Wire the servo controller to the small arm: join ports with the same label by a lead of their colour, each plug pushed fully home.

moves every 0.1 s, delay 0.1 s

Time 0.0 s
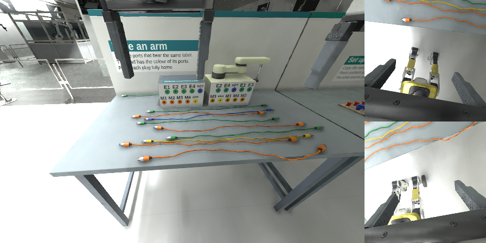C536 R574522306500600500600500495110e605484243 L490517304500600500600500495110e425475276 E503536

hold
B500500497
B500500487
B500500475
R501500499 B500500463
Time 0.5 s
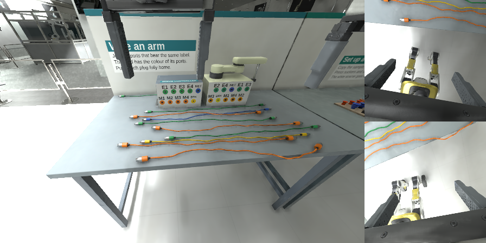C536 R574522306500600500600500495110e605484244 L490517304500600500600500495110e425475275 E503536

L501500500 B501500452
B501500442
R501500500 L501500500 B501500434
B501500429
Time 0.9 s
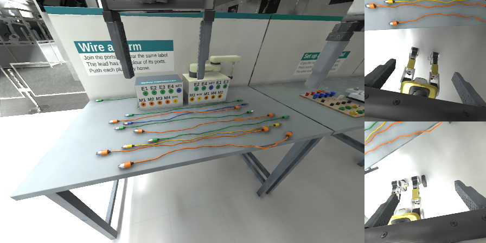C536 R574522306500600500600500495110e605484245 L490517304500600500600500495110e424475274 E503536

B501500425
B500500424
B500500425
B501500428
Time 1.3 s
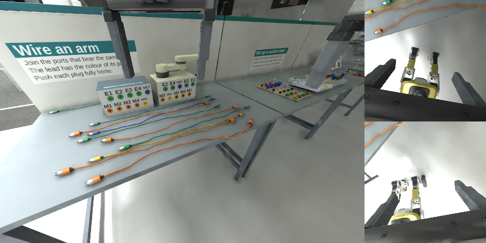C536 R574522306500600500600500495110e605484246 L491517304500600500600500495110e424475274 E503536

B501500432
B501500439
B501500448
B500500459
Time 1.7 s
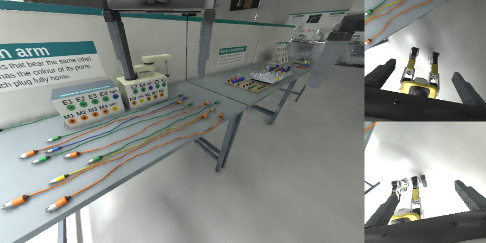C536 R574522306500600500600500495110e605484245 L490517304500600500600500495110e424475274 E503536

B500500470
R499500500 B500500482
L499500500 B502500493
R499500501 B508500500
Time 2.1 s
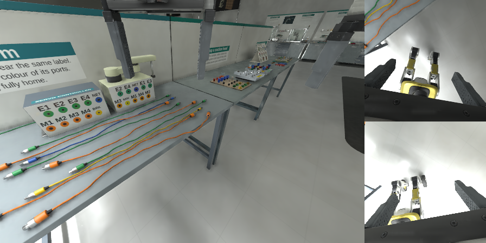C536 R574522306500600500600500495110e605484243 L490517304500600500600500495110e425475276 E503536

B519500501
B531500501
B542500500
R500501502 B551500500
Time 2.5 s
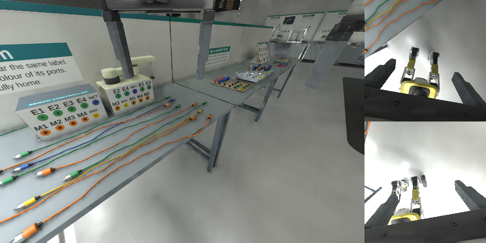C536 R574522306500600500600500495110e605484241 L490517304500600500600500495110e425475274 E503536

B557500500
B562500500
B564500500
B565500501
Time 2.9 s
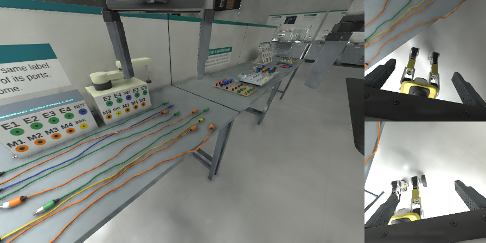C536 R574522306500600500600500495110e605484239 L490517304500600500600500495110e425475272 E503536

B563500501
B558500500
B551500500
B543500500
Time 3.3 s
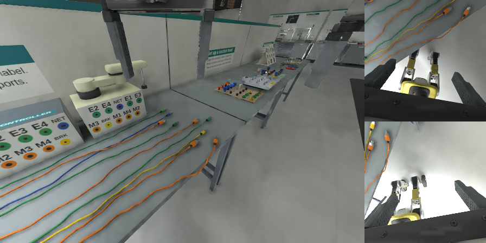C536 R574522306500600500600500495110e605484240 L490517304500600500600500495110e425475272 E503536

B534500501
B523500500
B510500500
B502500504
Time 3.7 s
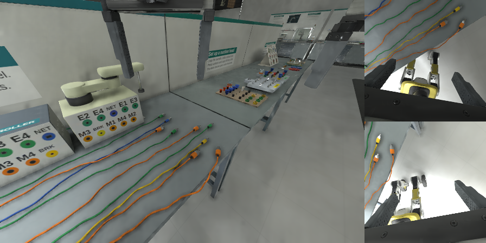C536 R574522306500600500600500495110e605484242 L490517304500600500600500495110e425475275 E503536

B499500513
B499500524
B500500535
R499500501 L499500500 B501500545
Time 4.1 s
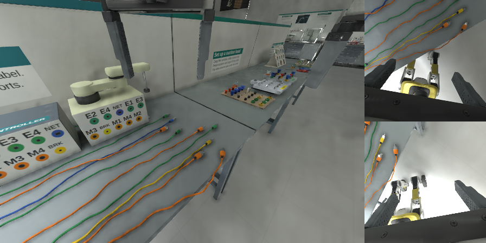C536 R574522306500600500600500495110e605484241 L490517304500600500600500495110e426475277 E503536

B501500555
B500500563
R499500500 L499500500 B500500569
B500500573
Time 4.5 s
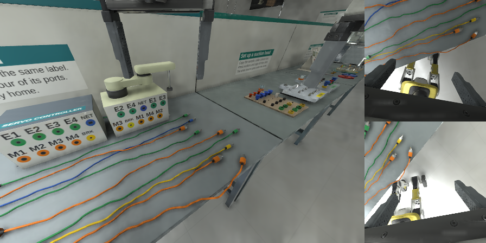C536 R574522306500600500600500495110e605484240 L490517304500600500600500495110e427475277 E503536

B500500576
B500500578
B500500577
B500500575
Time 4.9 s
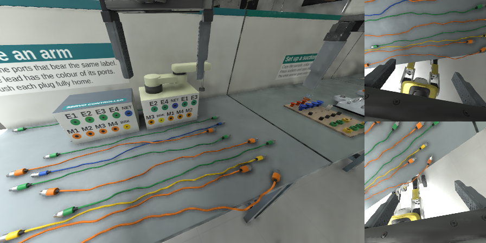C536 R574522306500600500600500495110e605483240 L490517304500600500600500495110e427476278 E503536

L500500500 B500500571
B500500566
B500500559
B500500551
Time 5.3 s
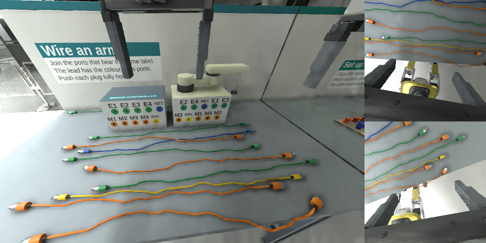C536 R574522306500600500600500495110e605483241 L490517304500600500600500495110e426476277 E503536

B500500541
B500500531
R501500499 L501500500 B500500520
hold
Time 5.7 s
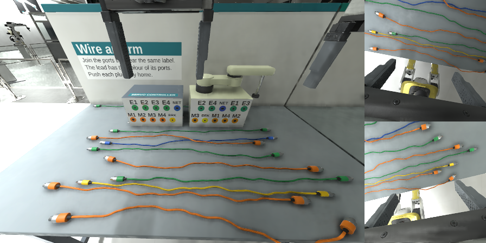C536 R574522306500600500600500495110e605483242 L490517304500600500600500495110e425476276 E503536

hold
R501500500 L501500500
hold
hold
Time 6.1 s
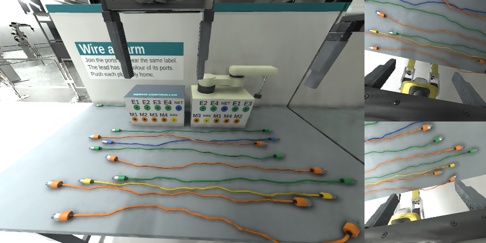C536 R574522306500600500600500495110e605484243 L490517304500600500600500495110e425476276 E503536

hold
R500496500e500496500 L500496500e500496500
R500489500e500488500 L500488500e500488500
R500481500e500481500 L500481500e500481500
R500475500e499478500 L500476500e501478500
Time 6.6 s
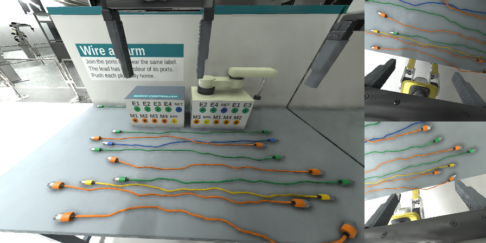C536 R574522306500600500600500495110e605485243 L490517304500600500600500495110e425477276 E503536

R500474500e498477500 L500474500e501478499
R500477500e499478500 L500476500e501479500
R500480500e500480500 L500479500e500480500
R500481500e500481500 L500481500e500480500
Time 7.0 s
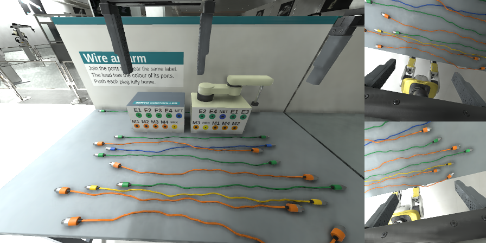C536 R574520306500600500600500495110e604484243 L490515304500600500600500495110e426476276 E503536

R500484500e501482500 L500485500e499481500
R500491500e502487500 L500492500e498485501
hold
hold
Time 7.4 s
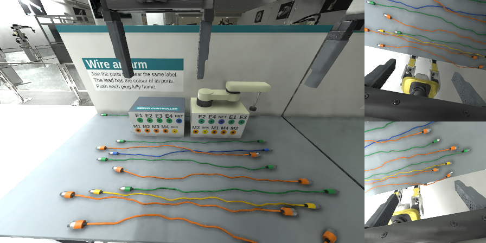C536 R574522306500600500600500495110e605484243 L490517304500600500600500495110e425476276 E503536

hold
hold
hold
hold
R500500500500502501500
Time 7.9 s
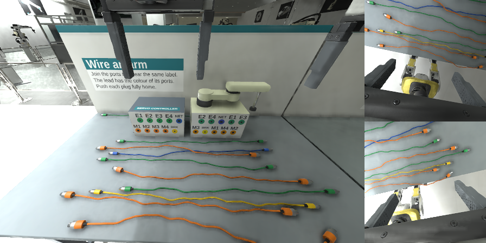C536 R574522306500600500600500495110e605484243 L490517304500600500600500495110e425476276 E503536

R501501500500504503500
R501502500500506504500
R502502500500508505500
R502502499499510507500
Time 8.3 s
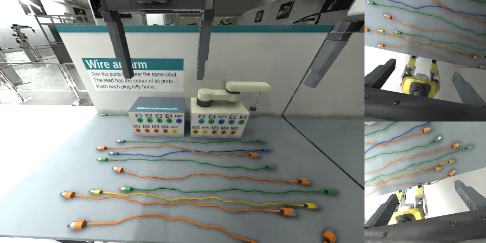C536 R574523306496600500599504488110e606485242 L490517304500600500600500495110e425475276 E503536

R502503499499513509500
R502504500498516511500e507506493
R502504500497517513500e507507492
R502503501497519514500e509510492
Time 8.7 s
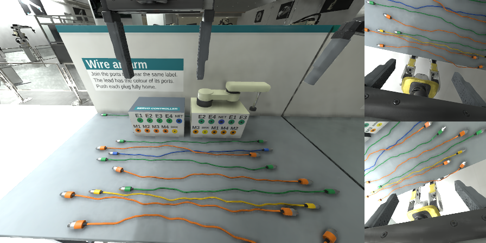C536 R575524306481598500593518467110e609487240 L490517304500600500600500495110e425475276 E503536

R502503501496522515500
R502503502494524517500
R502503503493525519500e512515491
R503502504491526521500
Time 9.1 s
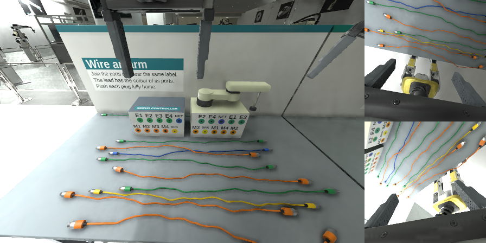C536 R576525307458591504570535437110e614493237 L490517304500600500600500495110e425475276 E503536

R503501505489527523500
R503500507487528525500e512520491
R504500508484528526500e511520491
R506499510481528528500e512524492
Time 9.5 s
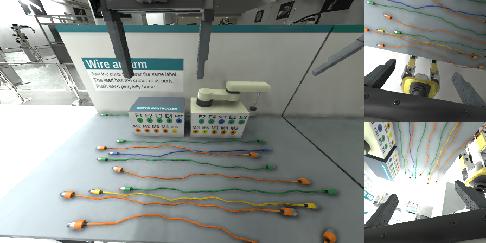C536 R577526309432572513523538410110e619501232 L490517304500600500600500495110e425475276 E503536

R508499512479527531500e512527493
R509500513476526533500e511530494
R511501515473525535500e510532496
R513501518470522538500e508532496
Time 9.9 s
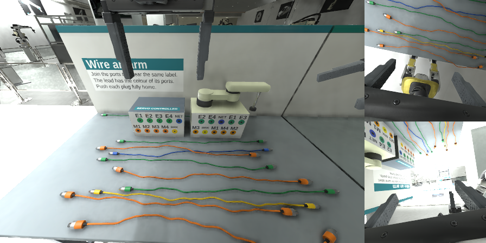C536 R581526314412540526473503404110e624513229 L490517304500600500600500495110e425475276 E503536

R515503519468520540500e507534499
R516507521466517541500e505534499
R516510523464513544500e504536503
R517515526462510546500e502537505
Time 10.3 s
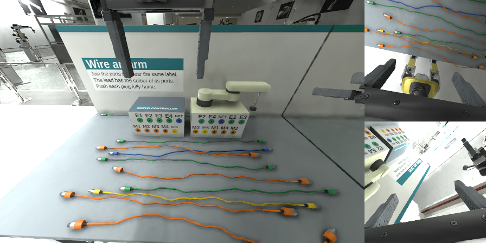C536 R588527323409500542467439428110e627527228 L490517304500600500600500495110e425475276 E503536

R516519528461506547500e500536508
R514526529460502549500
R511530532461500550500
R507539534460497551500e493535513
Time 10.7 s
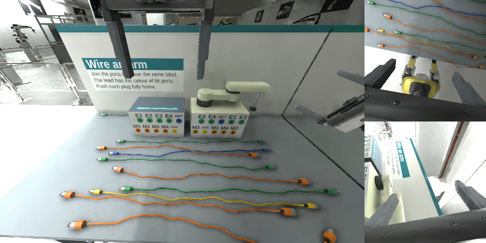C536 R594537335426468559525405479110e627544231 L490517304500600500600500495110e425475276 E503536

R502544536460495552500e491532516
R496549538460493551500e488532518
R488555540459492551500e486530520
R480560541458493550500e485527523
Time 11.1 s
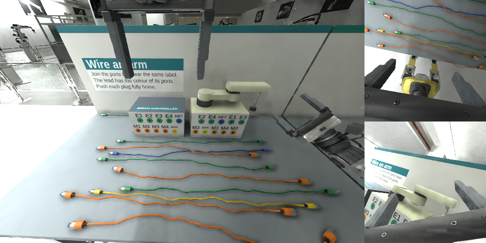C536 R594557352450460577584455531110e623559238 L490517304500600500600500495110e425476276 E503536

R472564540457493547500
R464566537457494545500
R456566533456496542500
R451565528455497537500
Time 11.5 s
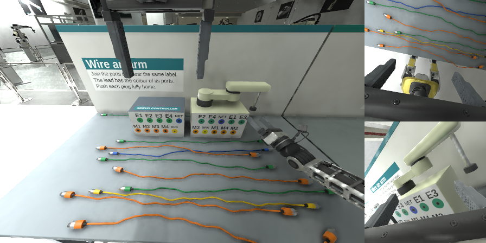C536 R580585369463484592580544540110e615570249 L490517304500600500600500495110e425475276 E503536

R451558522457499531500
R455550517460502524500
R499502501500499501500
hold
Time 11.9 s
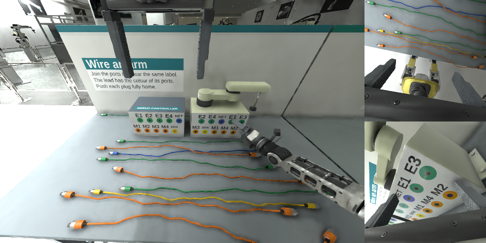C536 R570599375463505593564574521110e610574257 L490517304500600500600500495110e425475276 E503536

R499500500500500500500
hold
hold
R501497496497499499500
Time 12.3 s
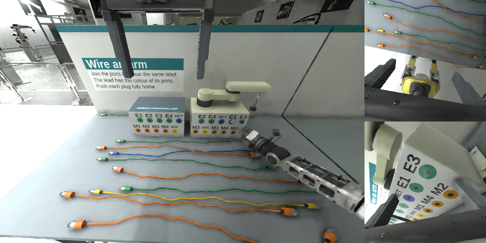C536 R569599375463505593563575521110e609574258 L490517304500600500600500495110e425475276 E503536

R503497491493498498460
R504495485488498497460
R504495482485499496460
R504496480484500496463
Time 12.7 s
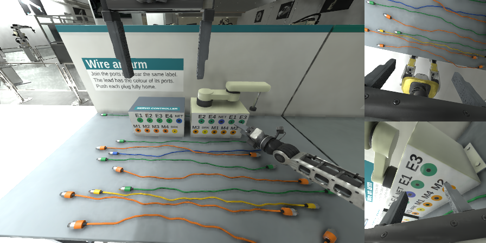C536 R570598370461519590565575512057e613570255 L490517304500600500600500495110e425475276 E503536

R505498480484501496500
R507499481484503495500
R508502482484505495500
R510506484484507495500
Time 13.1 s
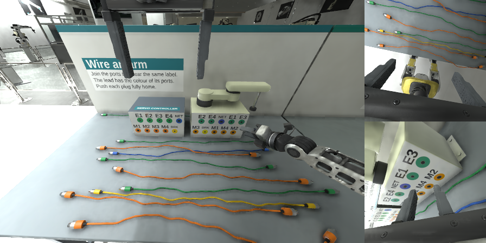C536 R573597362466543584570571492033e618564250 L490517304500600500600500495110e425475276 E503536

R510509486485508496500
R508510490488507497500
R506508494491506498500
R503504498495504499500
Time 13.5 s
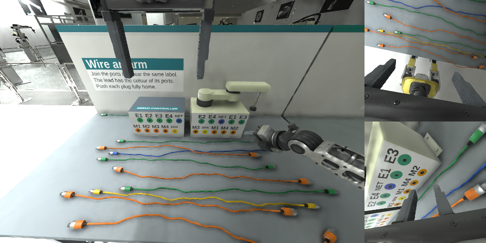C536 R577601356478560577571564471033e620562249 L490517304500600500600500495110e425475276 E503536

hold
hold
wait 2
L502501499499499499500
L506502498498498496500
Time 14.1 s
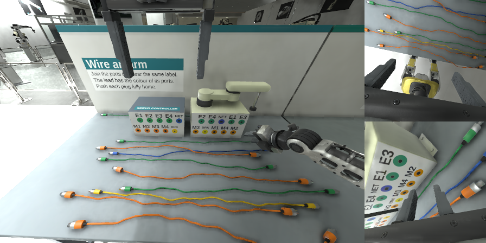C536 R577601356480563575571562467033e619562249 L490517304500600500600500495110e425475276 E503536

L511504497496496493500
L514505495494494491500
L518505493492491488500
L522504491489489486500
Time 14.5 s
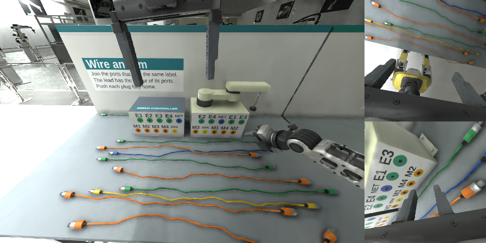C536 R577601356480563575571562467033e619562249 L496519302512599493599488503110e424477277 E503536

L525503489486487484500e492514514
L528499488483484482500e490517515
L530495488479482481500e489518514
L531489488475480481500e489519515
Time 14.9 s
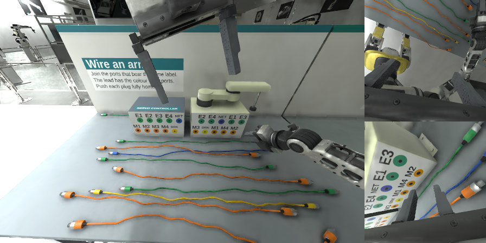C536 R577601356480563575571562467033e619562249 L507519297539589477590468529110e421482282 E503536

L530483490470477481500e487522515
L528477494465475481500e486525514
L525471500461474482500e485527513
L520466507455474483500e485529513
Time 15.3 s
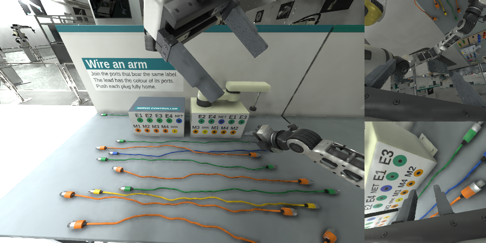C536 R577601356480563575571562467033e619562249 L520511294572558461563472573110e415492289 E503536

L514463516450474484500e484530511
L507463528445475485500e483532509
L499467538440476486500e483535508
L491473548436478486500e482536505
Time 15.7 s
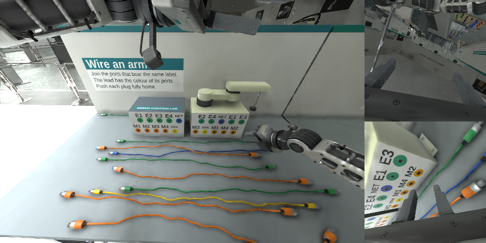C536 R577601356480563575571562467033e619562249 L525495303594509468528530591110e409504293 E503536

L483483558433479486500e482536502
L476496565431481485500e482535499
L469511567429483484500e483536497
L463528567428484483500
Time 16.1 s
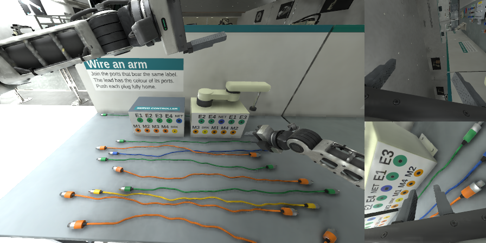C536 R577601356480563575571562467033e619562249 L517490328596475510522593529110e401519294 E503536

L459544563428484482500
L457560554428483482500e483531489
L455573543429482481500e483528485
L451581533433479481500
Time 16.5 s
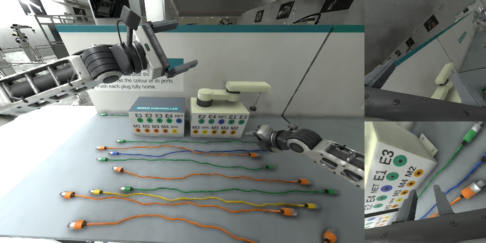C536 R577601356480563575571562467033e619562249 L499512354582489557549564441110e393534291 E503536

L447584524438475482500
L441583518443471485500
L435578513450467487500
L428572508457462489500
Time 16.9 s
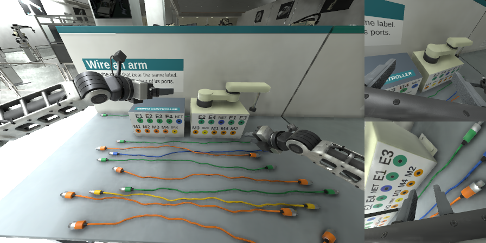C536 R577602356480563575571562467033e619563249 L474548364556534575582487444110e387545283 E503536

R500500500 L424566501462459492500e491511486
L422559493467458493500e492511486
L424552485472458495500e492508486
L428545478475458497500e493506487
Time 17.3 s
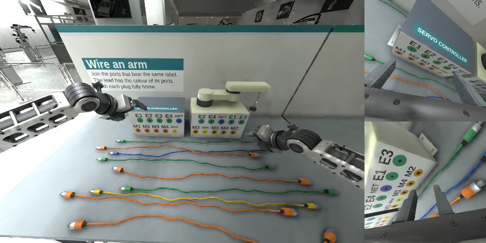C536 R577601356480563575571562467033e619562249 L441575363517570569591462515110e382549276 E503536

L433538472478459498500e494505488
L438532468482460500500
L444525466484463502500
L450519465486466504500
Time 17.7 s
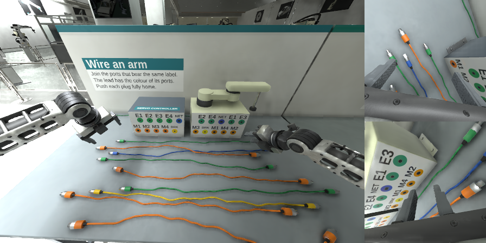C536 R577601356480563575571562467033e619562249 L413592350484588544562475574110e379551270 E503536

L457514466489469505500e496503491
L463510467491472505500e497504492
L469507470492475505500e497502493
L474504474494479505500e498500495
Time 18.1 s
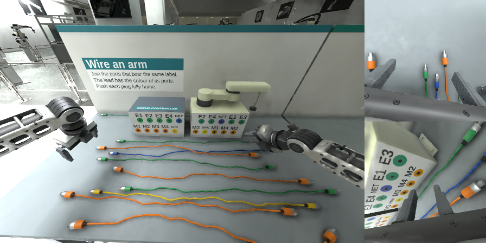C536 R577601356480563575571562467033e619562249 L395597336464592517523491597110e377552266 E503536

L480502478495483505500e498500495
L485501482496487504500e498500496
L489500487497490503500e499502497
L493500492498494502500e499500498
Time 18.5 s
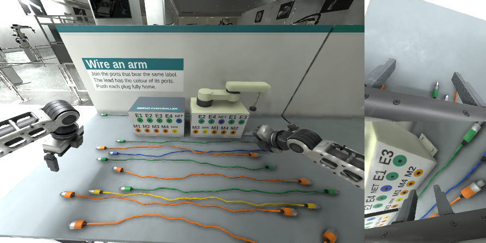C536 R577601356480563575571562467033e619562249 L386598326456590501500499600110e376551263 E503536

hold
L499500500
L500500500500500500500
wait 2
R501501500499501500500 L500501502
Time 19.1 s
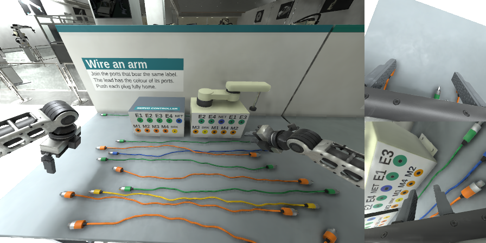C536 R577601356480563575571562467033e619562249 L385598325455589498496500600110e375551263 E503536

R502503499497504499500 L501502506
R503504499494509498500 L503504511
R504506499492513497500 L504506515
R506508498491515496500 L504507518
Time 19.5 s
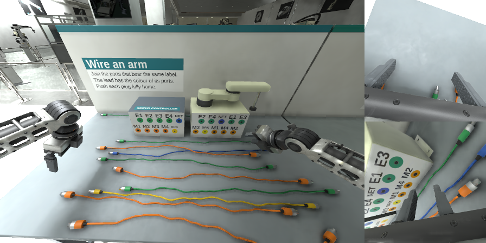C536 R578602356486566573569560459033e618563251 L386599328455589498496500600110e377553265 E503536

R506508497490515496500 L504508519500500500460
R506507497490515497500 L504508518500500500460
R506508497490515497500 L504508518500500500460
R506508496490515496500 L504507518501500501463
